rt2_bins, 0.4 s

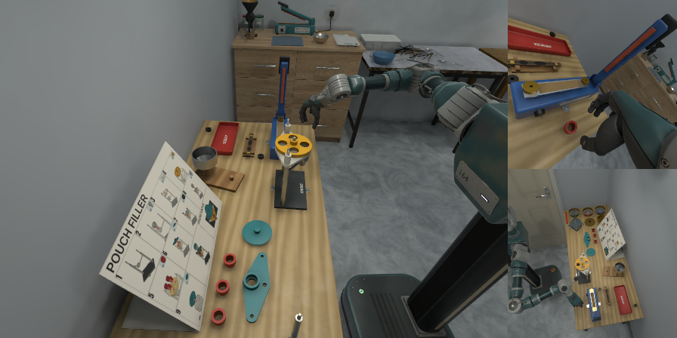R 374 -538 128, -1 -1 -100, 50 -86 1, 46, tips 15 16 124, 24 77 125, 6 77 125, -10 40 66, -21 39 60. Base. Camera 639 461 734, -3 -76 -65, -100 3 0

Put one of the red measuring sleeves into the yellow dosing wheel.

0 130 124 90 128 128 130 133 128 128 128 128 128 128 128 128 128 128 128 128 128 128 128 128 128 128
